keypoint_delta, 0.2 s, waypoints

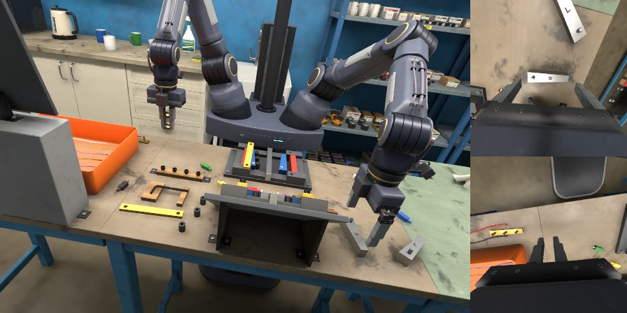R -185 395 810, 1 100 0, 98 -1 -19, 18. L 334 417 443, 0 100 0, -2 0 -100, 110. Base. Camera 487, 5 52 85, 100 -10 0

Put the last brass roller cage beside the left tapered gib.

R437501514499499501499500501 L500500500 B500500500
